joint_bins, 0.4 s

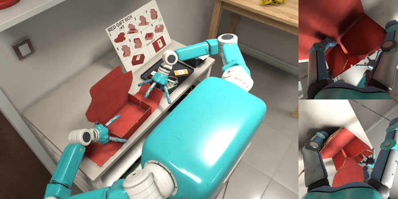R joints 48 68 -56 115 105 -54 -49, 388 -181 948, -3 65 -76, -4 76 65, 126, tips 0 -66 122, 98 0 107, 0 73 123, -98 0 106. L joints 44 53 -54 111 -89 51 53, 406 98 925, 3 -73 -69, 100 3 0, 126, tips 0 93 110, 45 0 123, 0 -81 120, -84 0 117. Torso joints 482. Base. Camera -148 447 1901, 43 -48 -76, -76 -65 -2

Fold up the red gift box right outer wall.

127 120 127 123 127 130 125 249 128 129 129 128 128 128 128 128 128 128 128 128 128 128 128 128 128 128 128 255 128 128 128 128 128 128 128 128 128 128 128 128 128 128 128 128
